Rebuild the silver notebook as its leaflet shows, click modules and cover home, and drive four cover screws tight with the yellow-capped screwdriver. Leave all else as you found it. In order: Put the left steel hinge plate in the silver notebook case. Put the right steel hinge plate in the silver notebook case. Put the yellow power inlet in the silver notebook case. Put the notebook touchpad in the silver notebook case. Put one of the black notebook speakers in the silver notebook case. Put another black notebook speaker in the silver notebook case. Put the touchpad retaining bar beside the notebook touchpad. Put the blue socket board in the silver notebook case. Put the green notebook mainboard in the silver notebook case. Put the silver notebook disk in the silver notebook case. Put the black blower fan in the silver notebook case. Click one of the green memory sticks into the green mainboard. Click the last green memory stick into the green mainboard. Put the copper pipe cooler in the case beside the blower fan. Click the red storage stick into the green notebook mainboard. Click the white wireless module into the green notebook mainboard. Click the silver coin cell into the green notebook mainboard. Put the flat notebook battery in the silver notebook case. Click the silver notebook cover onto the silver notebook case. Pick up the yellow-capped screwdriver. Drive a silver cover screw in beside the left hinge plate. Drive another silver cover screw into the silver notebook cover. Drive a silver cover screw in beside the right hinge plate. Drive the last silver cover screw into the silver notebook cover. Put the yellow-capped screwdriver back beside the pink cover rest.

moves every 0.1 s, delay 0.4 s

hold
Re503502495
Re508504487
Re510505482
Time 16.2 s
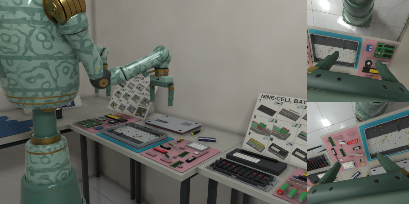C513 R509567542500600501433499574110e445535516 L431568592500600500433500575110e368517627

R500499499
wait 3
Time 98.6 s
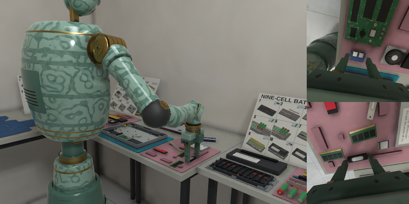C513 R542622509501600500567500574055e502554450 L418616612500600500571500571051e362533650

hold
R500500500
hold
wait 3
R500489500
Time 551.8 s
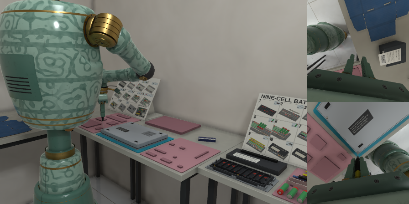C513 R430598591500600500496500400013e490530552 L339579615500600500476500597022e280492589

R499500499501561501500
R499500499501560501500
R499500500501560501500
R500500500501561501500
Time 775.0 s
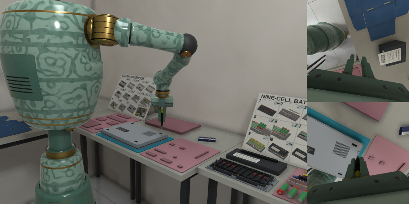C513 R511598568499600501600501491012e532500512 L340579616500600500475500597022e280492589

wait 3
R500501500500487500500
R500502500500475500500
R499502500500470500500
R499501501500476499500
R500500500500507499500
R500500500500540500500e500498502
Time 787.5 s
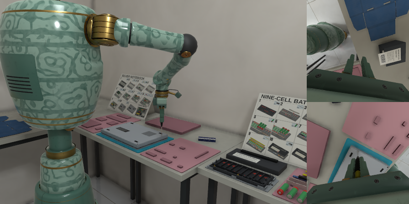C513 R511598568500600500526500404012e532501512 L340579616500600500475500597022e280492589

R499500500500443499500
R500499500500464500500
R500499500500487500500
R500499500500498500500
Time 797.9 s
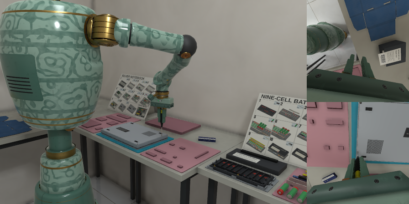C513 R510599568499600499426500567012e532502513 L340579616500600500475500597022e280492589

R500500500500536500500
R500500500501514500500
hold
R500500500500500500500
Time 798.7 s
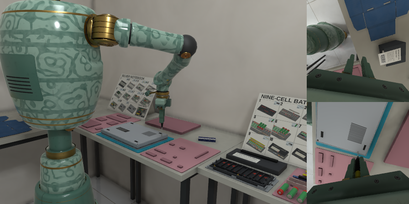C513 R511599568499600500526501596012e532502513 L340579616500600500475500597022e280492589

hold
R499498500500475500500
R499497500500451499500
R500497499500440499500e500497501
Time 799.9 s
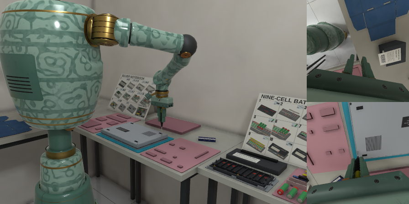C513 R510598568500600499407500538012e532501512 L340579616500600500475500597022e280492589

R500499500500440499500
R500499500500439500500
R500500500499439500500
R500500500499440499500e500498502
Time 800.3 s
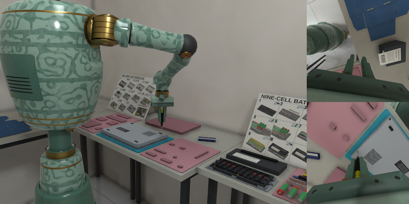C513 R511598568500600499408500462012e532501513 L340579616500600500475500597022e280492589

R500500500500439499500
R500499500500439500500
R500499500500439500500
R500500500500440500500
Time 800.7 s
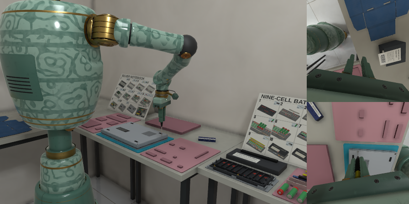C513 R511598568501600499482500402012e532501513 L340579616500600500475500597022e280492589

R500500500500440500500e500498500
R500500500500439500500
R500499500500443500500
R500500500500464500500
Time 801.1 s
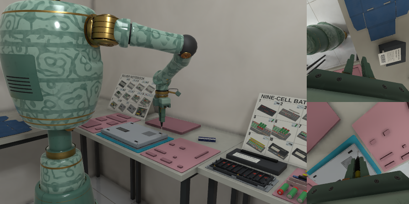C513 R511598568501600501565500424012e532502512 L340579616500600500475500597022e280492589

R500500499500487500500
hold
R500499500500500500500
R500499500
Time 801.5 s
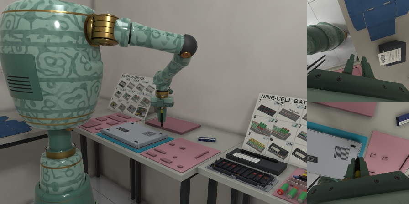C513 R511598568500600501599500485012e532501512 L340579616500600500475500597022e280492589

hold
hold
R500500500500499500500
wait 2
R500501500500488500500
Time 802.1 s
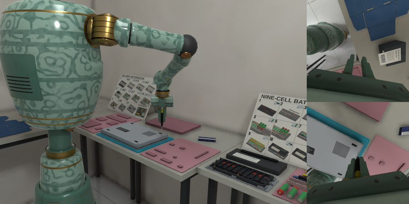C513 R511598568500600501600501490012e532501512 L340579616500600500475500597022e280492589

R500502500500475500500
R500502500500470500500
R500501500500476500500
R500500500499506500500
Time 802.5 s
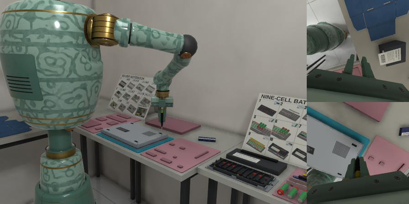C513 R511598568499600501600501503012e532502512 L340579616500600500475500597022e280492589

R500500500499540500500e500498503
R500500500500557500500
R500500499501560499500
R500500499501561499500
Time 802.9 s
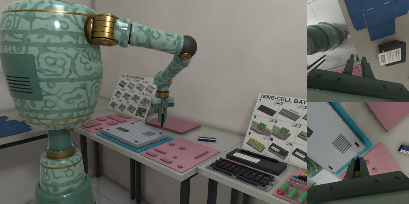C513 R511599568499600500599501512012e532502512 L340579616500600500475500597022e280492589

R500500499500561500500e500498502
R500500499500561501500
R500500499501560500500
R499500499501560500500
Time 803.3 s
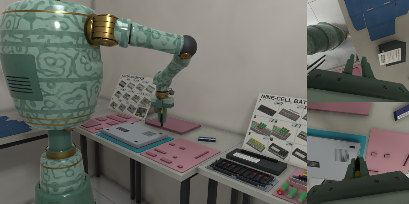C513 R511599568501600501580500439012e532502512 L340579616500600500475500597022e280492589

R500500499501560500500
R500500499501561501500e500498502
R500500499500561501500
R499500500500561501500
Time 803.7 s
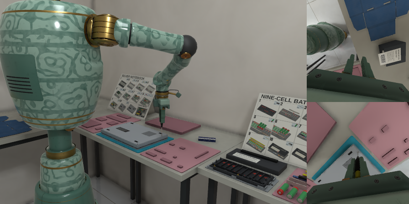C513 R511599568501600501504501400012e532502512 L340579616500600500475500597022e280492589

R499500500500560501500
R499500500500561501500
R500500500500561500500
R500500500500561500500e500497502
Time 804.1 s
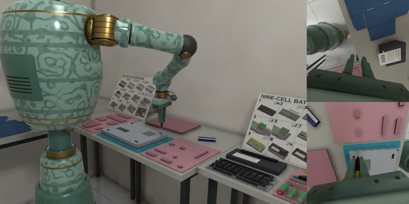C513 R511599568501600500424500434012e532502513 L340579616500600500475500597022e280492589

R500500501500561500500
R499500501500560500500
R499500500501560500500
R499500500501561500500
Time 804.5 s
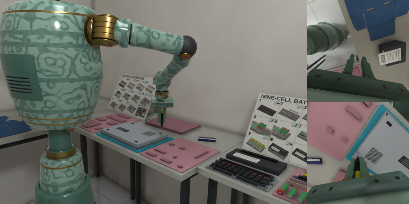C513 R511599568500600499402500518012e532502513 L340579616500600500475500597022e280492589

R500500500501561500500e500499501
R500500500501561500500
R500500500501557500500
R500500500501536500500
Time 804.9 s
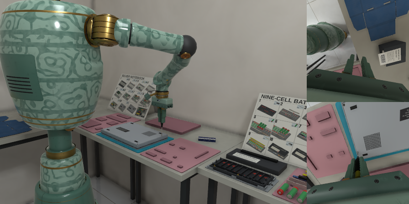C513 R510599568500600499452501587012e532502513 L340579616500600500475500597022e280492589

R500500500500514500500
hold
hold
hold
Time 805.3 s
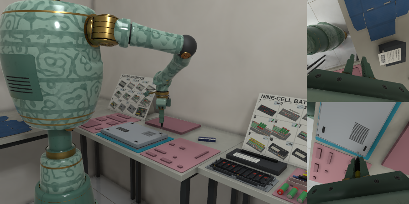C513 R510599568500600500525500597012e532502513 L340579616500600500475500597022e280492589

hold
hold
R500498499500476500500
R500497499500451500500
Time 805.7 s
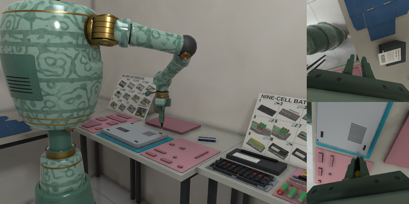C513 R510599568499600500526501597012e532502513 L340579616500600500475500597022e280492589

R500497499500440500500e500498501
R500498499500443500500
R500499500500464500500
hold
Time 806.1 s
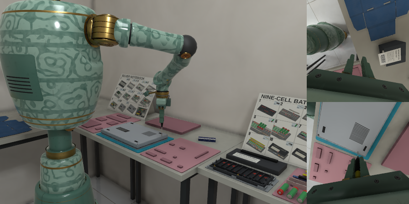C513 R510598568499600500492500600012e532502512 L340579616500600500475500597022e280492589

hold
hold
hold
hold
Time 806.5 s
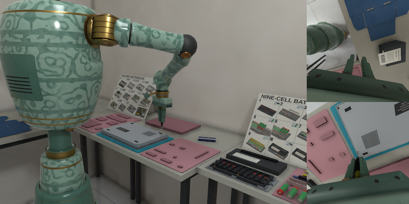C513 R510598568499600500442500581012e532501513 L340579616500600500475500597022e280492589

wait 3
R500499499500475500500
R500499499499450500500
R500500499499440500500
R500501500499440500500e500498502
R501500500500440499500
R501500500500439499500
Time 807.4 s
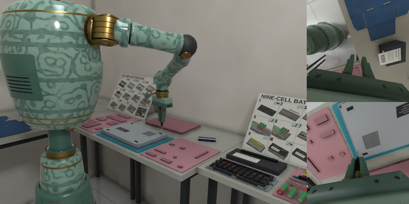C513 R510598568499600500424500565012e532502512 L340579616500600500475500597022e280492589

R500500500500439499500
R500500499499439499500
R500500499499439500500
R500500500500439500500e500499501
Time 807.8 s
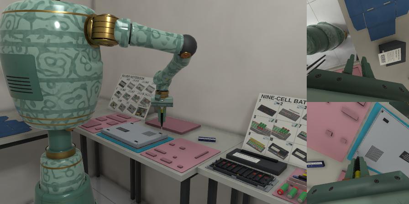C513 R511598568500600499401500483012e532502513 L340579616500600500475500597022e280492589

R500500500500439500500
R500499500500439500500
R501500500500440500500
R501500500500440500500
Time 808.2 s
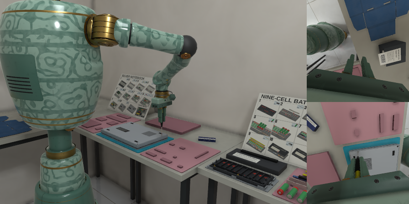C513 R511598568501600499451500413012e532502512 L340579616500600500475500597022e280492589

R500500500500439500500e500498501
R500500500500439500500
R500500501500439500500
R500500500500439500500
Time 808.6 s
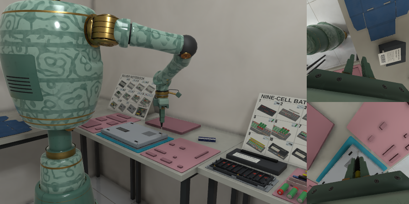C513 R511599568500600501537501407012e532502512 L340579616500600500475500597022e280492589

R499501500500439499500
R499501500500448499500
R500501500500489500500
R501501500500533500500e500498503
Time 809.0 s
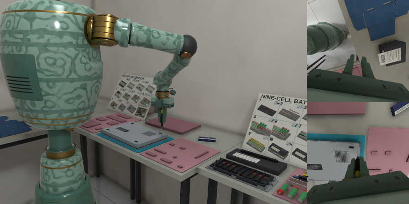C513 R511599568499600501596501471012e532502512 L340579616500600500475500597022e280492589

R500501500500556500500
R500501499500561500500
R500501499501562500500
R500501499501562500500
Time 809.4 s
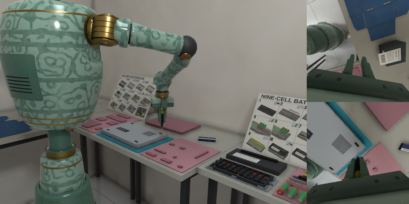C513 R511599568499600501600501502012e532502512 L340579616500600500475500597022e280492589

R500501499501561500500e500499501
R500501499501562501500
R500501499501562501500
R500501499500562501500
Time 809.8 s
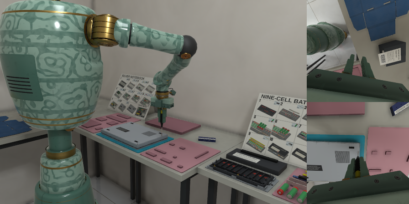C513 R511599568501600501572500431012e532502512 L340579616500600500475500597022e280492589

R500501499500562501500e500498501
R500500499500561501500
R499500500500561501500
R499501500500561501500
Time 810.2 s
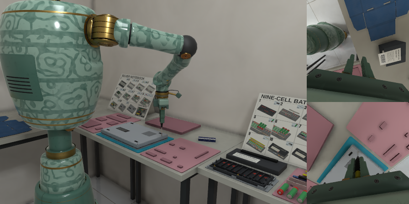C513 R511599568501600501481501402012e532502512 L340579616500600500475500597022e280492589

R499500500500561500500
R499500500500561500500e500498502
R500501500500561500500
R500501500500562500500
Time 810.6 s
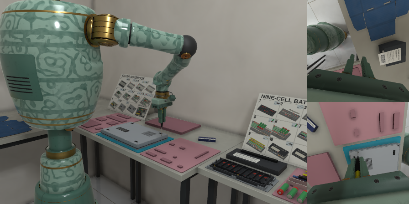C513 R511599568500600500417500444012e532502512 L340579616500600500475500597022e280492589

R499500500501562500500
R499500500501561500500e500499501
R500500500501561500500
R500501500501561501500
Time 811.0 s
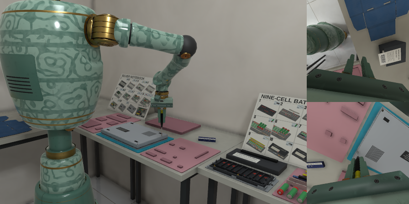C513 R511599568500600499404501529012e532502513 L340579616500600500475500597022e280492589

R500500500501561501500
R501500500501557501500
R501501500501536500500e500498501
R500500500500514500500
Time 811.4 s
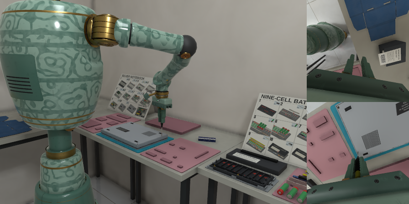C513 R510599568500600499462501593012e532502513 L340579616500600500475500597022e280492589

hold
R500501500500501500500
hold
hold
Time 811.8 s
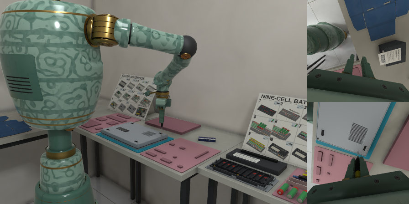C513 R510599568499600500526500597012e532502513 L340579616500600500475500597022e280492589

hold
hold
hold
R500499500500475500500
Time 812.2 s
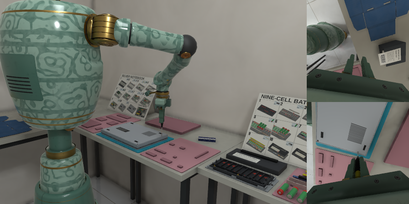C513 R510599568499600500527500596012e532502513 L340579616500600500475500597022e280492589

R500498500500450500500
R500496500500440500500
R500496499500440499500
R500497499499439499500
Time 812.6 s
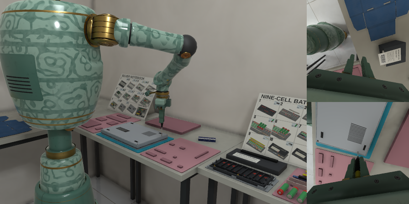C513 R510599568499600500524500597012e532502513 L340579616500600500475500597022e280492589

R500497499499439500500e500497502
R501497500499439500500
R500498500499440499500
R500499499499440499500
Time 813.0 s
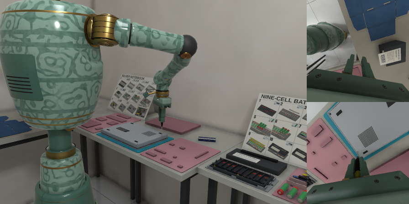C513 R510598568500600499433500574012e532502512 L340579616500600500475500597022e280492589

R500499499500439500500
R500499500500439500500
R500500500500440500500e501497499
R501500500500439499500
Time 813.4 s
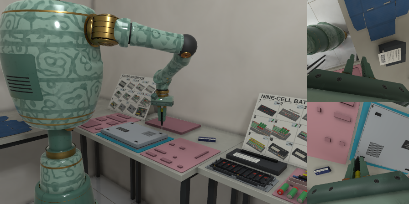C513 R511597568501600499400501505012e532501512 L340579616500600500475500597022e280492589

R501499500500439499500
R501499499499440500500
R500500499499439500500
R500500500500439500500
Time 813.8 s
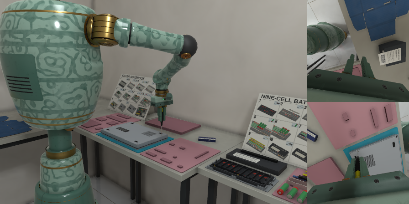C513 R511597568501600500442501419012e532501512 L340579616500600500475500597022e280492589

R500500501500439500500e500499501
R500500501500439500500
R500499501500439500500
R500499500499440500500
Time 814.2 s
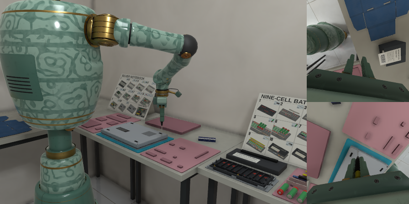C513 R511597568501600500515500401012e532502511 L340579616500600500475500597022e280492589

R500500500499443500500
R499500500500463500500
hold
hold
